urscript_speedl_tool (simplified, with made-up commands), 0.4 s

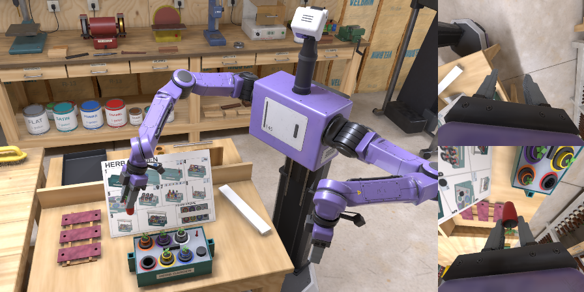R -277 907 915, -28 93 -23, 62 0 -79, 30. L 308 839 676, 0 100 0, -27 0 -96, 54. Base. Camera 1152, 2 59 81, 100 -4 0

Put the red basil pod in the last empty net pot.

right: speedl(in_tool([0.008, 0.010, 0.040, 0.03, 0.00, 0.07]), a=5)
right: rq_move(181)
left: speedl(in_tool([0.000, 0.000, 0.000, 0.00, 0.00, 0.00]), a=5)
left: rq_move(107)
set_base([0.000, 0.000, 0.000])
